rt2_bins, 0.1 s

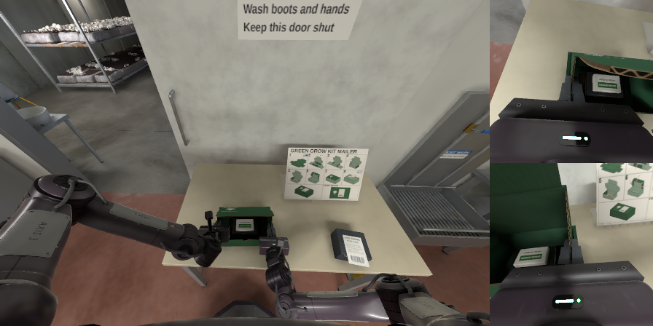R 448 -114 114, 95 -2 -30, -2 -100 -1, 2. L 447 112 142, 72 0 -69, 1 -100 1, 2. Base. Head 0 45. Camera 136 -1 819, 71 0 -71, 0 -100 0

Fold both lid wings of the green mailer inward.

0 128 128 128 128 128 128 248 128 128 128 128 127 128 248 128 128 128 128 128
